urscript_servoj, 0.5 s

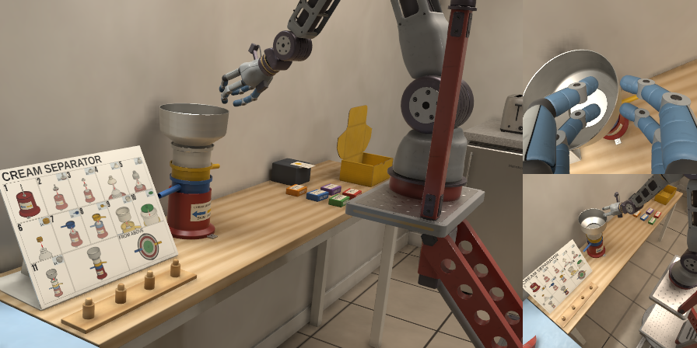R joints 6 19 131 3 -21 104, 755 -72 395, 78 -11 -61, -30 -93 -22, 24, tips 18 -20 146, 18 20 146, -18 19 147, -18 -20 147. Torso joints 582. Base. Camera -212 1382 624, 49 -84 -25, -85 -52 8
servoj([0.1124, 0.3238, 2.2806, 0.0577, -0.3744, 1.8171])
rq_move(207)
set_thumb([0.018, -0.020, 0.146])
set_index([0.018, 0.020, 0.146])
set_middle([-0.018, 0.019, 0.147])
set_ring([-0.018, -0.020, 0.147])
set_torso([0.582])
set_base([0.000, 0.000, 0.0000])

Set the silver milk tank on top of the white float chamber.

servoj([0.0558, 0.1491, 2.4863, 0.1670, -0.4071, 1.7520])
rq_move(128)
set_thumb([0.018, -0.041, 0.147])
set_index([0.018, 0.041, 0.147])
set_middle([-0.018, 0.041, 0.147])
set_ring([-0.018, -0.041, 0.147])
